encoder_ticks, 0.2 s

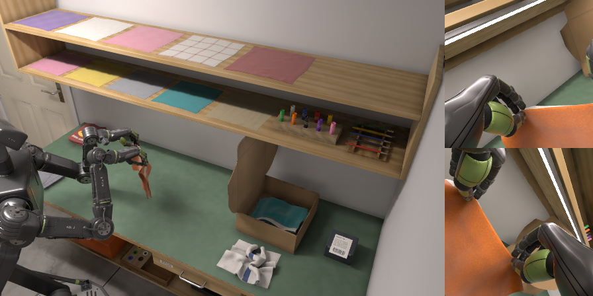R joints 59 -1 -43 108 3 -96 24, 543 42 327, 52 -2 -85, 80 37 48, 0, tips 17 44 122, 21 58 125, 4 54 124, -12 52 122, -28 54 109. L joints 46 9 -16 125 -9 -106 33, 540 189 332, 53 -3 -85, -80 -35 -49, 1, tips 14 -43 122, 21 -59 125, 4 -59 125, -13 -54 122, -28 -55 109. Torso joints 441. Base. Camera 430 -1365 1384, 27 77 -58, 94 -33 0
2722,2037,1561,3282,2087,959,2327,0,17,44,122,21,58,125,4,54,124,-12,52,122,-28,54,109,2570,2148,1866,3473,1948,845,2429,1,14,-43,122,21,-59,125,4,-59,125,-13,-54,122,-28,-55,109,441,0,0,2048

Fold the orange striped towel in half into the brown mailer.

2723,2037,1561,3282,2088,959,2327,0,17,56,117,21,47,121,5,53,123,-12,53,122,-28,54,109,2551,2086,1904,3474,1893,863,2362,0,18,-54,117,20,-49,121,4,-54,123,-13,-54,122,-28,-55,109,440,0,0,2048
